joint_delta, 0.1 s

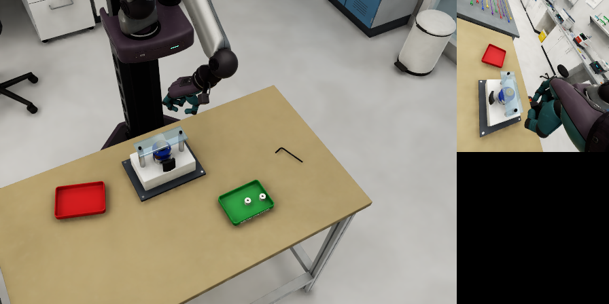R joints -19 35 -15 84 -18 88 137, 506 -21 247, 0 0 -100, -61 -79 0, 9, tips 17 30 106, 18 64 107, 6 44 74, -10 40 66, -21 39 60. Torso joints 756. Base. Camera 1347 -325 1255, -52 29 -80, 43 90 5

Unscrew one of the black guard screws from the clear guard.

R500502500503501495501501t500500500i500500500m500500500l500501500 T475 B500500500
